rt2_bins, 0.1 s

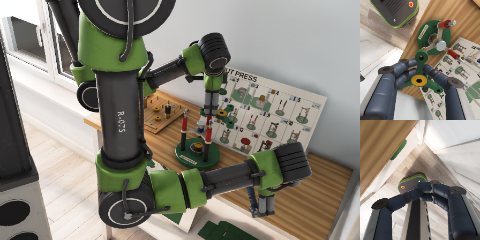R 422 -255 119, 0 0 -100, -28 -96 -1, 0, tips 0 -4 128, 12 4 130, -12 5 130. L 485 49 240, 4 -5 -100, 64 77 -2, 8, tips 0 14 144, 12 -12 145, -12 -11 146. Base. Camera -88 -629 770, 47 70 -55, 85 -52 7

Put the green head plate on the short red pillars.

0 128 128 128 128 128 128 255 128 128 128 128 128 128 128 128 128 127 142 129 125 127 129 255 128 128 128 128 128 128 128 128 128 128 128 128
